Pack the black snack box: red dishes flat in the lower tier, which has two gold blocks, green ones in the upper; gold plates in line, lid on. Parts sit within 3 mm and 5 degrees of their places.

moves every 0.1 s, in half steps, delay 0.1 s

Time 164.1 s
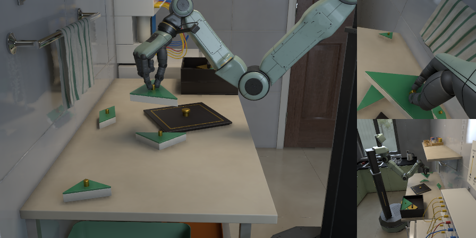C520 R481593576500600499413500450001t519541649i522567651m508554576r487552567e565595582

R515498618503548500500
R519498616501548498500
R524500614501548498500t502510497
R526498614503546500500
R532498613503546500500
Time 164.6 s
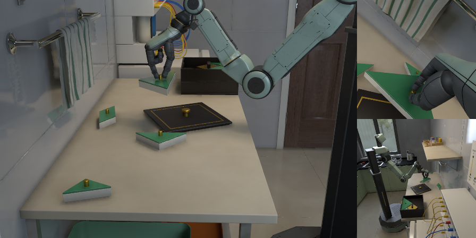C520 R486593609500600499400500495001t519541649i522567651m508554576r487552567e571597592

R536498614503548500500
R540500612503548500500
R543498611501548498500
R547498609501548498500
R550498609503548500500
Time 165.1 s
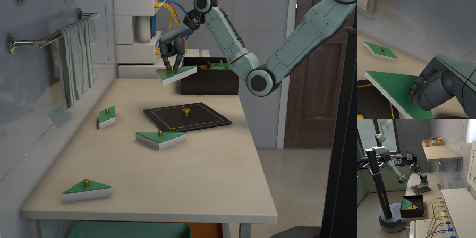C520 R497593640500600499408500540001t519541649i522567651m508554576r487552567e577598601

R553498609503548500500
R558498608503548500500
R562498606501548498500
R565498606501548498500
R569498604501546498500
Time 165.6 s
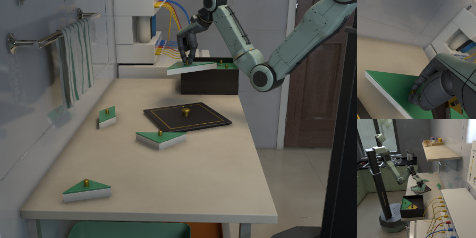C520 R513593670499600499436500577001t520541649i522567651m508554576r487552567e581596610

R572498600503546500500
R569498594503544500500
R565498583501538498500
R549500561501528498500
R531504539502518497500
